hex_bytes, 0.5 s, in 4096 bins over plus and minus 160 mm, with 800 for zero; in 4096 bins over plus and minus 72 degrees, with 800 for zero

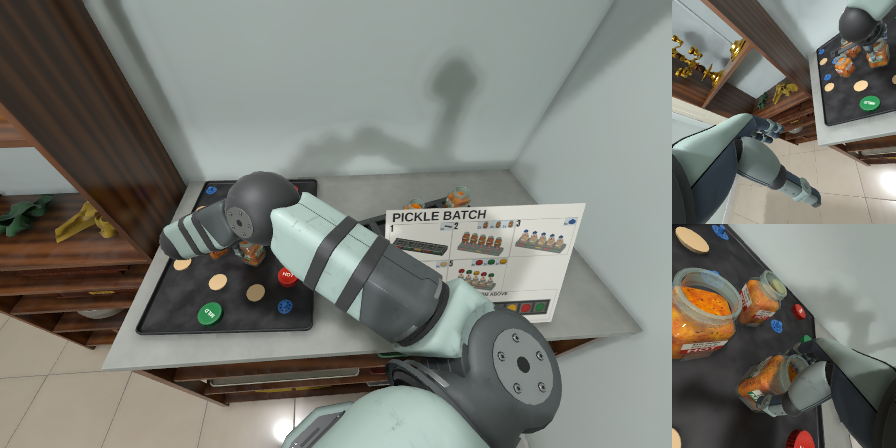R -240 576 426, 1 100 -1, 34 1 94, 51, tips 13 8 105, 18 71 106, 3 72 105, -11 70 102. L -381 319 33, 0 100 0, 62 0 -78, 81, tips 13 10 103, 18 -89 104, 3 -89 105, -11 -90 102. Base. Head -39 49. Camera 639, 0 75 66, 100 0 0

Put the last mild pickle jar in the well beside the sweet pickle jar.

60C93C60B80680989A8EA7FF81A7FF7F57E37F58007DB8008008008007FD800801800800800000800800800800800800800800800800800800800800800800800
